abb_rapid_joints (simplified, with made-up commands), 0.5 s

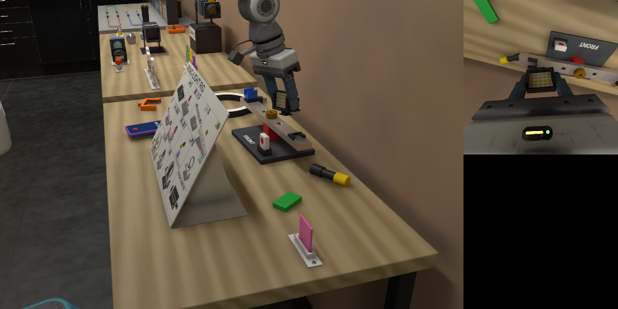R joints 14 54 80 -5 30 -14, 736 -174 872, 26 -11 -96, -6 99 -13, 53. Torso joints 543. Base. Camera 150 -961 1220, 44 78 -44, 87 -50 -2
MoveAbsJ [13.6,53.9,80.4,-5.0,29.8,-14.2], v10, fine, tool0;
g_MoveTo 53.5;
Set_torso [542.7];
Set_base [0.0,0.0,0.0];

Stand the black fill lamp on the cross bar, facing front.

MoveAbsJ [20.1,57.8,80.1,10.5,20.4,-19.7], v150, fine, tool0;
g_MoveTo 43.5;
